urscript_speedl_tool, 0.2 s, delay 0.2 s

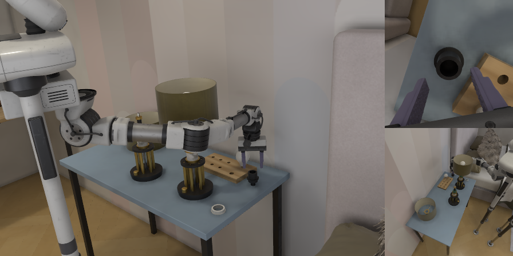R 189 713 1408, 0 100 1, -99 0 13, 58. Base. Camera 802, -3 35 94, 100 8 0

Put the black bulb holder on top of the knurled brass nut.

speedl(in_tool([0.040, 0.009, 0.095, 0.00, 0.00, 0.00]), a=5)
rq_move(121)
set_base([0.000, 0.000, 0.00])
